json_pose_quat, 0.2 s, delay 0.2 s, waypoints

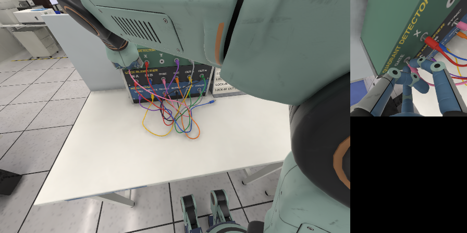R 554 299 1081, 72 5 -70, -69 -5 -72, 18, tips 0 28 101, 9 6 143, -12 2 145. Base. Head -9 49. Camera 95 198 1276, 65 -10 -75, -15 -99 0
{"arm": {"position": [0.554, 0.299, 1.081], "rotation": [0.284, -0.673, 0.628, -0.267], "gripper": 0.018, "thumb": [0.000, 0.028, 0.101], "index": [0.009, 0.006, 0.143], "middle": [-0.012, 0.002, 0.145]}, "base": [0.000, 0.000, 0.000], "head": [-0.150, 0.851]}

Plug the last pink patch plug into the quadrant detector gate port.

{"arm": {"position": [0.557, 0.300, 1.080], "rotation": [0.285, -0.673, 0.629, -0.265], "gripper": 0.031, "thumb": [0.000, 0.028, 0.102], "index": [0.017, 0.010, 0.145], "middle": [-0.018, 0.008, 0.146]}, "base": [0.000, 0.001, 0.000], "head": [-0.153, 0.851]}
